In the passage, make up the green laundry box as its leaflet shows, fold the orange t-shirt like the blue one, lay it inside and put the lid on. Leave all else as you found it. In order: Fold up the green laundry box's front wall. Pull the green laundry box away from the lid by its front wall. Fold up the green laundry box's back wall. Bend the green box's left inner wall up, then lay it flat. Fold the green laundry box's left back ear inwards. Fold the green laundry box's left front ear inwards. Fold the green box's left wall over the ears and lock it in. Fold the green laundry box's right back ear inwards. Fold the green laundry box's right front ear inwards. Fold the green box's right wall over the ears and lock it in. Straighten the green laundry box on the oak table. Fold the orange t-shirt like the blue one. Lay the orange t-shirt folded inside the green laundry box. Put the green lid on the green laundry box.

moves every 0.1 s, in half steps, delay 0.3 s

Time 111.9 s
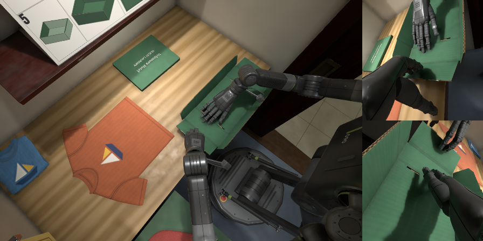C569 R568719348499600502424501435030t555604574i527644597m504655600r482645597l460623585e660681364 L535705299500600500486500401094t515507624i521399626m504398625r487397622l473400605e539651200

Rm499470523 L498500502498500500500
Lm500502500
Lm500502500
L498502502
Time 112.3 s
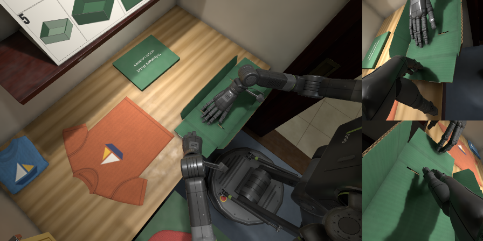C569 R568719348499600502424500435030t555604574i527644597m504654601r482645597l460623585e660681364 L533708297500600499487499401094t515507624i521399626m504398625r487398622l473400605e539651199

L496504503m501502500
Rm499471523 L496508503
L498510502
L498510502
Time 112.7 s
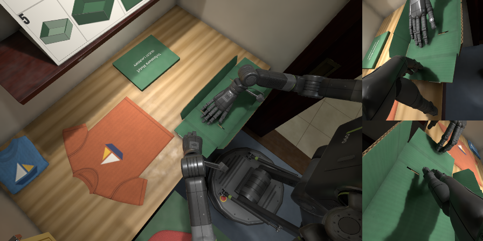C569 R568719348499600502424500435030t555604574i527644597m504654601r482645597l460623585e660681364 L533708297499600498486498401094t515507624i521399626m504398625r487398622l473400605e539651199

L498510502
L498510502m500501501
L498512502
Rm500472523 L498512502
